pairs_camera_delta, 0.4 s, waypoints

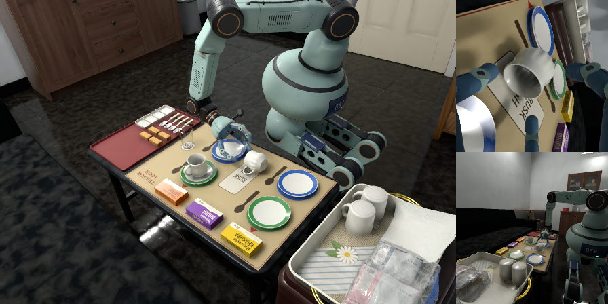R 59 -11 1214, 67 68 -29, -41 2 -91, 84, tips 0 -50 146, 44 25 146, -44 25 147. Base. Camera 1240, -8 -78 -62

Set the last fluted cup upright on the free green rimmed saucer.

position x=+29 y=+28 z=-14 rotation rx=+0.1 ry=-0.1 rz=+0.0 thumb thumb_x=+0 thumb_y=-1 thumb_z=+0 index index_x=+0 index_y=+0 index_z=+0 middle middle_x=+0 middle_y=+0 middle_z=+0 | base forward=+0 left=+0 turn_left=+0.0
